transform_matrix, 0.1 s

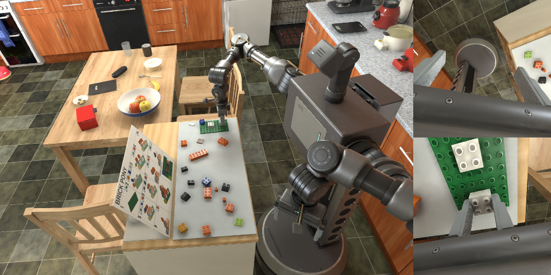R 339 -465 47, 0 1 -100, -18 -98 -1, 30. L 351 339 302, 0 0 -100, 64 -77 0, 110. Base. Camera 649 686 1078, -13 -71 -69, -96 26 -8
right matrix: 0.983 -0.182 0.001 0.339 -0.182 -0.983 0.006 -0.465 0.000 -0.006 -1.000 0.047; gripper: 0.030
left matrix: 0.770 0.637 -0.003 0.351 0.637 -0.770 -0.002 0.339 -0.004 0.000 -1.000 0.302; gripper: 0.110
base: 0.000 0.000 0.000

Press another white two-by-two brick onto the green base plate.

right matrix: 0.983 -0.182 0.003 0.339 -0.182 -0.983 0.006 -0.465 0.002 -0.006 -1.000 0.043; gripper: 0.001
left matrix: 0.770 0.637 -0.003 0.350 0.637 -0.770 -0.002 0.339 -0.004 0.000 -1.000 0.302
